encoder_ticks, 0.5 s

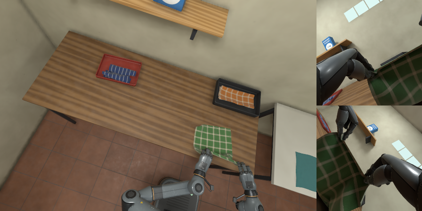R joints -19 39 -37 139 -51 -30 42, 449 -94 195, 80 2 -60, 50 53 69, 0, tips 18 38 125, 24 53 126, 6 48 125, -14 43 57. L joints 2 61 -53 137 -52 -59 101, 463 113 183, 71 -17 -68, -69 -2 -72, 0, tips 17 -39 125, 24 -52 125, 6 -51 125, -14 -42 56. Torso joints 705. Base. Camera 290 490 1146, 35 0 -94, 30 -95 11
1830,2490,1626,3626,1471,1711,2530,0,18,38,125,24,53,126,6,48,125,-14,43,57,2071,2741,1445,3610,1452,1378,3193,0,17,-39,125,24,-52,125,6,-51,125,-14,-42,56,705,0,0,2048

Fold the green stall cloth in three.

1640,2375,1677,3600,1199,1885,2670,0,18,54,119,23,42,122,6,42,122,-13,42,57,2018,2741,1408,3598,1353,1359,3237,0,18,-54,120,23,-43,122,6,-46,122,-13,-42,57,706,0,0,2048
